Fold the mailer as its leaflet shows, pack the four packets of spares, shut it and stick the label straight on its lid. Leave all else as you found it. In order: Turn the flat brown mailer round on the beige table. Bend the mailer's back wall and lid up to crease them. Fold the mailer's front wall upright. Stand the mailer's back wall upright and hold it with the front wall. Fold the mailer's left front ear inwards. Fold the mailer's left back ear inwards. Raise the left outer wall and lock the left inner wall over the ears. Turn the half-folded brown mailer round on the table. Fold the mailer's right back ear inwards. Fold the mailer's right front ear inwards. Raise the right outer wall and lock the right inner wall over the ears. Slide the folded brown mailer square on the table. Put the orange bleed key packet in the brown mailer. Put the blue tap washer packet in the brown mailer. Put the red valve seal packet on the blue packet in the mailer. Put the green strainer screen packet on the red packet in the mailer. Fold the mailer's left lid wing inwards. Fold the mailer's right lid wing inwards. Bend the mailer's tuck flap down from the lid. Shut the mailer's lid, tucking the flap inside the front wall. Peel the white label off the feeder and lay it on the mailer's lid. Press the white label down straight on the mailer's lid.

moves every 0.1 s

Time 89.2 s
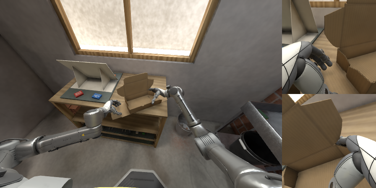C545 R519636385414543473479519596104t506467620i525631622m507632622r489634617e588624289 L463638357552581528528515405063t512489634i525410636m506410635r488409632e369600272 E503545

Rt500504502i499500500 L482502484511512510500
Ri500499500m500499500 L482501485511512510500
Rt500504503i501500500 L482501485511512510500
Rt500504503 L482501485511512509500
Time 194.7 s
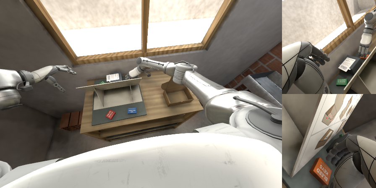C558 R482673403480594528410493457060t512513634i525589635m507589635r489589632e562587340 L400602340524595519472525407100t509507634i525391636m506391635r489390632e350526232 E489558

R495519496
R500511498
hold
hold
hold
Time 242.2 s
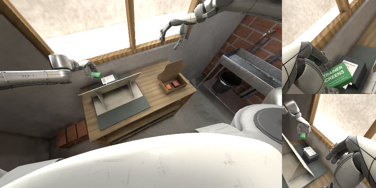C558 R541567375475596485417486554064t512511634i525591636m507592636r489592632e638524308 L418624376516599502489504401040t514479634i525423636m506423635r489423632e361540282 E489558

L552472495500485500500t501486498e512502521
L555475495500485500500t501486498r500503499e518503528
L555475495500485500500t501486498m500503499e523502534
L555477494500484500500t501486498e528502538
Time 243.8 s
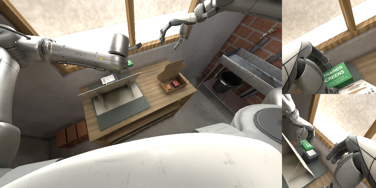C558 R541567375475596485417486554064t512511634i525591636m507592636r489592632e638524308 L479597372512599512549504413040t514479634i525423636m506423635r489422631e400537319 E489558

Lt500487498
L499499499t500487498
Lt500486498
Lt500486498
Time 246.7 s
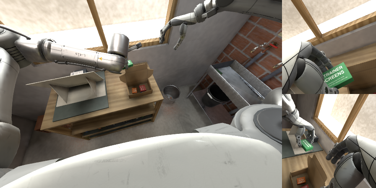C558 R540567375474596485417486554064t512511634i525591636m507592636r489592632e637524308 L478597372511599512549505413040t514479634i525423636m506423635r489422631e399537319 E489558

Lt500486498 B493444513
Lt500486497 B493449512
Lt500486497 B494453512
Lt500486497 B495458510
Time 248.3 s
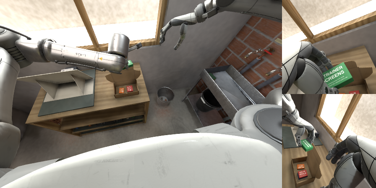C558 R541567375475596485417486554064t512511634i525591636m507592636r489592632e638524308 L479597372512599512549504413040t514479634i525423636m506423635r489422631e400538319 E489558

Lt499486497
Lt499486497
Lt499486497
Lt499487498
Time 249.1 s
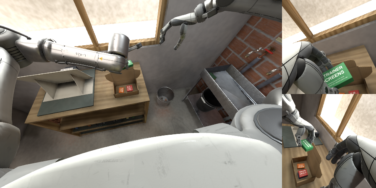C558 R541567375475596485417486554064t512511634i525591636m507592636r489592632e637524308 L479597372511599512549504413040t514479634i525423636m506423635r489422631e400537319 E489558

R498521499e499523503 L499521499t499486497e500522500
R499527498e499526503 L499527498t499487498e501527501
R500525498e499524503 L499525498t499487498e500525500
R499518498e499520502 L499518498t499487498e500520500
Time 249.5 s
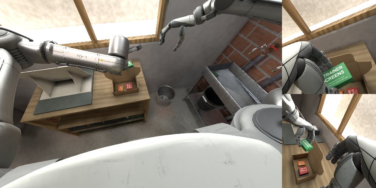C558 R541569375475596485417486554064t512511634i525591636m507592636r489592632e638526308 L479599372512599511549504413040t514479634i525423636m506423635r489422631e400540319 E489558

R499518498e498521503 L499518498t499486497e501521500
R499520498e498523503 L499521498t499486497e501523501
R499520499e498524503 L499520499t499486498e501522501
R499521499e498524503 L500521500t499487498e501523501
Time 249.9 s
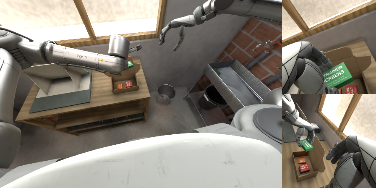C558 R541568375474596485417486554064t512511634i525591636m507592636r489592632e638525308 L479599372512599512549504413040t514479634i525423636m506423635r489422631e400539319 E489558

R499522498e499525503 L500522499t499487498e500524500
R499518498e499522503 L499519498t499486497e501521500
R499515498e498518503 L499515498t499486497e500517500
R499517498e498520503 L499517498t499486497e501519500
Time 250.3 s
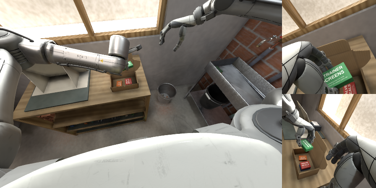C558 R541569375474596485417486554064t512511634i525591636m507592636r489592632e638525308 L479599372512599512549504413040t514479634i525423636m506423635r489422631e400539319 E489558

R499519499e498522503 L499519499t499487498e501521500
R499520499e498523503 L499520499t499487498e501522500
R499519499e498523502 L499519499t499487498e500521500
R499514498e498521502 L499514499t499486498e500518500
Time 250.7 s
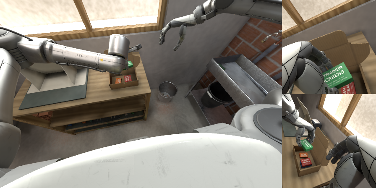C558 R541568375474596485417486554064t512511634i525591636m507592636r489592632e638524308 L479599372512599511549504413040t514479634i525423636m506423635r489422631e400538319 E489558

R499507498e499513502 L499507499t499486498
Lt499486497
Lt499486497
L500500498t499486497
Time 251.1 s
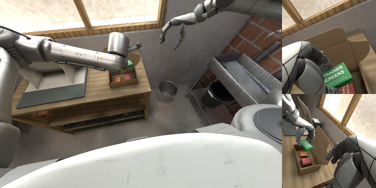C558 R541567375474596485417486554064t512511634i525591636m507592636r489592632e638524308 L479597372512599512549504413040t514479634i525423636m506423635r489422631e400537319 E489558

Lt499487498
Lt499487498
Lt499487498 E509494
Lt499486497 E531478
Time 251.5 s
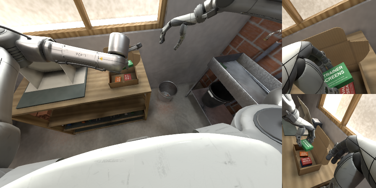C558 R541567375474596485417486555064t512511634i525591636m507592636r489592632e638524307 L479598372512599511549504413040t514479634i525423636m506423635r489422631e400537320 E489558

Lt499486497 E559458
Lt499486497 E578444
Lt499487498 E576445
R499499499 Lt498487498 E553461
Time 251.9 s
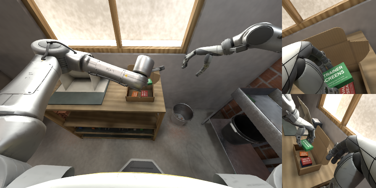C549 R571570360472596492431486572064t512511634i525591636m507592636r489592632e650527273 L510600371514599509528504404040t514479634i525423636m506423635r489422631e421540338 E502549

Lt498487498
Lt499486498
Lt499486497
R499499499 Lt498486497
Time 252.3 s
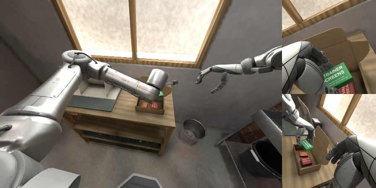C543 R588571348471596496442486580064t512511634i525591636m507592636r489592632e655529251 L529602367515599507515504401040t514479634i525423636m506423635r489422631e437542346 E510543

Lt498486497
Lt498487498
L498502500t498487498
L498516505t498487498
L499531511t498486497
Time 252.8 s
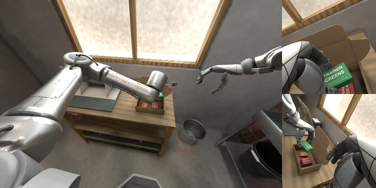C543 R588571348471596496442486580064t512511634i525591636m507592636r489592632e655529251 L529606369515599507515504401040t514479634i525423636m506423635r489422631e436543347 E510543

L499539515t498486497
L499540515t498486497e502526499
L499540513t498487498e505523499
L499538509t498487498
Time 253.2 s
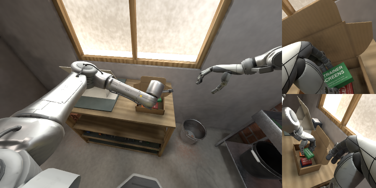C543 R588571348471596496442486580064t512511634i525591636m507592636r489592632e655528250 L529622375514599506514504401040t514479634i525423636m506423635r489422631e438553346 E510543

L499536505t498487498
L498533501t498486497
L499526500t498486497
L499517500t498486497e504512498
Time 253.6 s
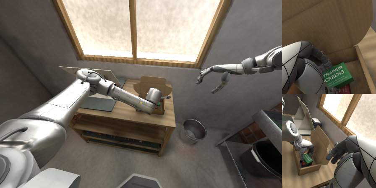C543 R588571348471596496442486580064t512511634i525591636m507592636r489592632e655528250 L529635376515599507514504401040t514479634i525423636m506423635r489422631e439563345 E510543

L499509499t498487498e502505499
Lt498487498e502501500
Lt498487498
Lt498486498
Lt498486497
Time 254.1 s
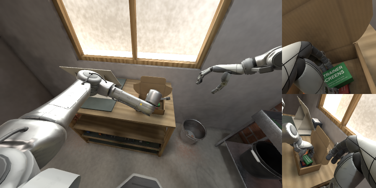C543 R588571348471596496442486580064t512511634i525591636m507592636r489592632e655529251 L529637376515599507514504401040t514479634i525423636m506423635r489422631e439564345 E510543

Lt498486497
L498498499t498486497
Lt498487498
L499498500t498487498
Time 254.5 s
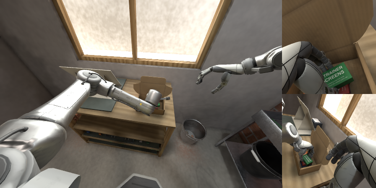C543 R588571348471596496442486580064t512511634i525591636m507592636r489592632e655529251 L529636376515599507514504401040t514479634i525423636m506423635r489422631e439564345 E510543

Lt498487498
Lt498486497
Lt498486497
Rt501503500i500497500m500496500r500497500 Lt499493499i500504499m500502499r500501500
Rt501507500i500493500m500493500r500493500 Lt500501500i500501500m500501500r500501500
Rt502509500i500490500m500490500r500490500 Li500499500m500499500r500499500
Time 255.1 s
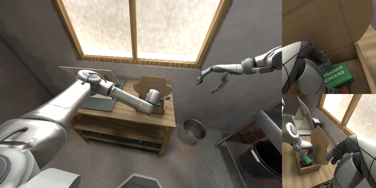C543 R588571348471596496442486580058t513514634i525588636m507588636r489588632e655529251 L529636376515599507514504401042t513480634i525423636m506422635r489422631e439564345 E510543

Rt501504500i500495500m500495500r500495500
Rt501503500i500495500m500495500r500495500 Lt500499500i500499500m500498500r500498500
Rt500503500 Lt500501500i500499500r500498500
Rt500502500m500499500 Lt499505500i500494500m500495500r500495500
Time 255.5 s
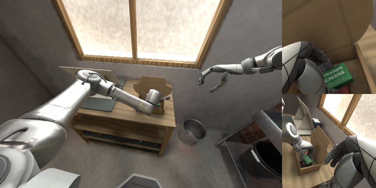C543 R588571348471596496442486580044t514520634i525580636m507580636r489581632e655529251 L529636376515599507514504401045t513482634i525421636m506421635r489420631e439564345 E510543

Rt500507499i499495499m500497499 Lt499506500i500492500m500493500r500493500
Rt500499500i500499500m500499500 Lt500503500
Rt500500501i500501500m499500500 Lt500499500
Rt500498500m500501500
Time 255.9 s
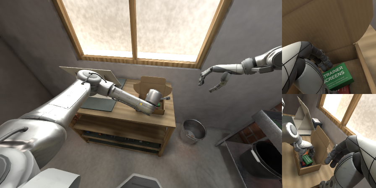C543 R588571348471596496442486580041t514521634i525579635m506579635r489580632e655529251 L529636376515599507514504401056t513485634i525414636m506414636r489413631e439564345 E510543

hold
L498490498
L498475497
L496462496e494477503
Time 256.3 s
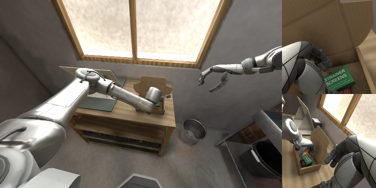C543 R588571348471596496442486580042t514521634i525579635m507579635r489580632e655529250 L529630375515599507515505401055t513484634i525413636m506414636r489413631e438561345 E510543

L490458496500500499500e487473502
L480458498500502496500e472474499
L466463501501503493500e453479493
L456467503501504491500
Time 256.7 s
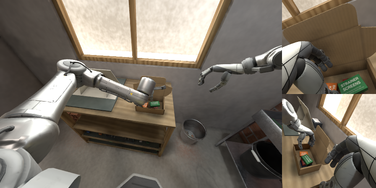C543 R588571348471596496442486580042t514521634i525579635m507579635r489580632e654528251 L521615375520598507513505401055t513484634i525413636m506414636r489413631e426551344 E510543

L450468504501505490500
R492500504500502499500 L451470507501505490500
R481501513499507497500 L455472511502505490500e440485472
R467502522499512495500 L461476517502505489500e449487471
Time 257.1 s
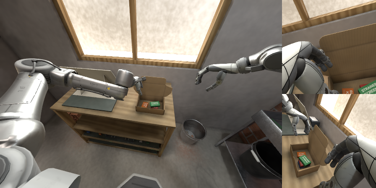C543 R584572352473596496447488584042t514521634i525579635m507579635r489580632e654529254 L501602379536593508505506400055t513484634i525413636m506414636r489413631e400545335 E510543

R457503529499515494500 L466480524501506489500e458492473
R452502532499516494500 L473485531501506489500e470498479
R451502533499517494500 L481490539502505488500e485502488
R451503533499517494500 L488496545502505488500e494507496
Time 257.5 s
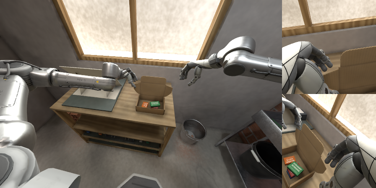C543 R568573363480598498464494593042t514521634i525579635m507579635r489580632e647531274 L493596391549587506499507400055t513484634i525413636m506414636r489413631e387543326 E510543

R451502533500517494500 L495498552502505488500
R451503533499517493500 L498500552502505488500
R452503533499517493500 L500501546502504490500
R452503533500517493500e444497553 L499501531502503493500
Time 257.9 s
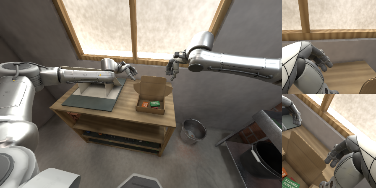C543 R546574379490599499489499599042t514521634i525579635m507579635r489580632e630532297 L492595413564577503492510401055t513484634i525413636m506414636r489413631e390545327 E510543

R452503533500518494500 L501499514
R452502532500518494500 Li500501500
R452503532499517493500
R462502525500513494500 L501500499
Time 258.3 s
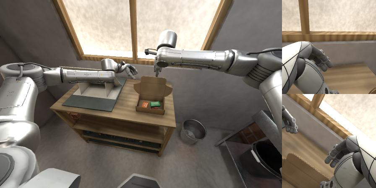C543 R530576391497600499511501599042t514521634i525579635m507579635r489580632e603530316 L492596415565576503492511401055t513484634i525414636m506414636r489413631e392547329 E510543

R480501513500507497500
hold
hold
hold
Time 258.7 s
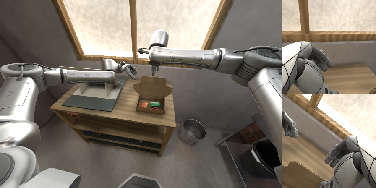C543 R525576395500600499517501599042t514521634i525579635m507579635r489580632e595530319 L492596415565576503492511401055t513484634i525414636m506414636r489413631e392547329 E510543

hold
hold
L501500499
L502500498
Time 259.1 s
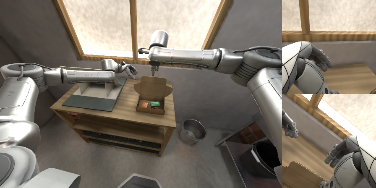C543 R525576395500600499517501599042t514521634i525579635m507579635r489580632e596530319 L493596415565576503492511401055t513484634i525414636m506414636r489413631e392547329 E510543

hold
hold
hold
R500518498t500501500i500499500m500499500r500498500e498508502 L504515498t500498500i500502500m500502500r500502500
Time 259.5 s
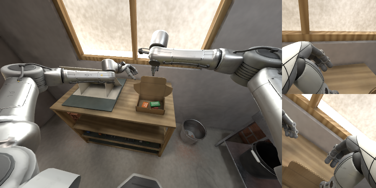C543 R525577395500600499517501599042t514521634i525579635m507579635r489580632e595530319 L493597415565576503492511401054t513484634i525414636m506414636r489413631e392547329 E510543

R500536498t501505500i500495500m500495500r500494500 L508531497t501495500i500506500m500505500r500505500
R501546498500501500500t501508500i500492500m500492500 L510541496m500505500r500505500
R501542499t501509500i500495500m500495500r500494500 L510536497t501496500i500506500m500505500r500505500e511532503
R501539498t500503500i500495500m500495500r500494500 L506522497t501496500i500505500m500505500r500505500
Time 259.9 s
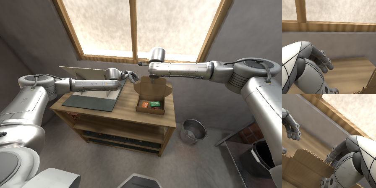C543 R525593395500600499518501598028t515529634i525573635m507573635r489574632e596539319 L496611414565576503492511401044t514480634i525421636m506419636r489419631e395560329 E510543

R501535497t500502500i500496500m500496500 L502507498t501496500m500505500r500504500
R501522497t500499500i500499500m500499500 Lt500499500m500501500
R501507499t500504500i500498500m500500499 Lt500496499i500503499m500501499
Rt500500501i500499500m500499500 Lt500498500i500500499m500501500
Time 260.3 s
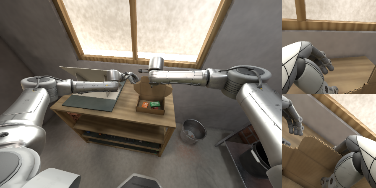C543 R525603394500600499518501598023t515530634i525570635m507570635r489569632e596546320 L496613414565576503492511401036t514476634i525425636m506423635r489423631e395562329 E510543

Rt500499500i500499500m500501500 Li500499500
Rt500504499i500497499m500498500
Rt500502500i500499500m500499500
R502498498i500501500 L502498498
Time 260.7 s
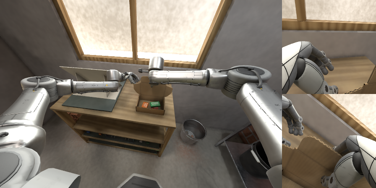C543 R525603395500600499518501598019t516533634i525567635m507569635r489569632e596546320 L496613414565576503492511401035t514475634i525424636m506424635r489423631e395562329 E510543

L503498498
Ri500501500
hold
L500498499
